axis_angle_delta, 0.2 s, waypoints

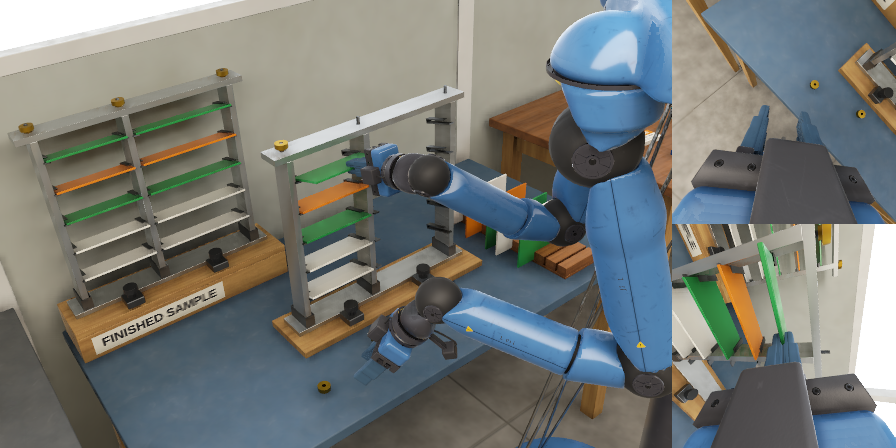R 563 -90 429, 86 -44 -25, 22 -13 97, 4. L 413 232 205, 59 3 -81, 12 -99 6, 42. Base. Camera 19 1063 1074, 39 -76 -52, -90 -42 -7

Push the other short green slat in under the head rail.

right position: 1.7 -0.6 -0.4; rotation: -0.24 0.29 -0.93 1.9; gripper: 0.0
left position: 0.0 0.0 0.0
base: 0.0 0.0 0.0
